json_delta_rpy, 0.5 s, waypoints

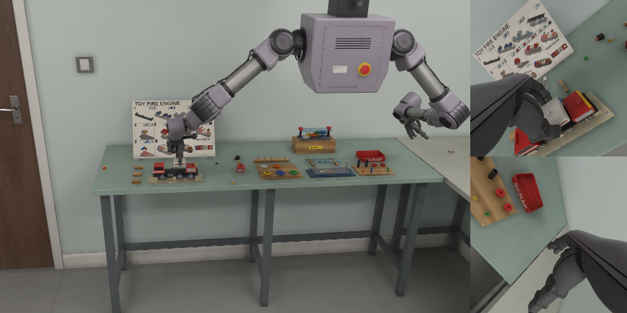R 321 -551 192, -23 -61 -76, 95 2 -30, 96, tips 15 -12 123, 26 105 124, 5 106 125, -16 106 122, -40 102 103. L 343 587 99, -1 -1 -100, -100 0 1, 45, tips 15 -16 124, 23 -76 126, 5 -76 125, -12 -42 57, -28 -40 51. Base. Camera -1591 606 934, 91 -13 -39, -13 -99 2

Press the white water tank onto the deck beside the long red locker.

{"right": {"position": {"x": -0.2, "y": -0.1, "z": -0.1}, "thumb": {"thumb_x": 0.0, "thumb_y": 0.1, "thumb_z": 0.0}, "index": {"index_x": 0.0, "index_y": -0.1, "index_z": 0.0}, "ring": {"ring_x": 0.0, "ring_y": -0.1, "ring_z": 0.0}}, "left": {"position": {"x": 2.0, "y": -0.3, "z": 0.0}, "rotation": {"roll": 0.1, "pitch": 0.0, "yaw": -1.0}, "grip": 0.32, "thumb": {"thumb_x": 0.7, "thumb_y": -13.1, "thumb_z": -1.9}, "index": {"index_x": -1.0, "index_y": 6.6, "index_z": -0.8}, "middle": {"middle_x": 0.0, "middle_y": 7.7, "middle_z": -1.9}, "ring": {"ring_x": 0.2, "ring_y": 0.8, "ring_z": 0.5}, "little": {"little_x": 0.2, "little_y": -0.1, "little_z": -0.1}}, "base": {"forward": -0.1, "left": 0.3, "turn_left": 0.0}}
